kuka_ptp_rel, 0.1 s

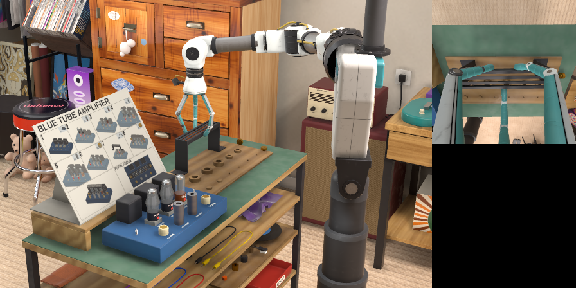R joints 65 73 -71 69 -96 82 -41, 513 -562 121, 0 0 -100, -80 -60 0, 60, tips 0 -33 200, 30 17 199, -35 21 200. Torso joints 488. Base. Camera 149 1747 992, 12 -92 -37, -99 -13 1

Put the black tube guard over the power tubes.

GRIP(43.7)
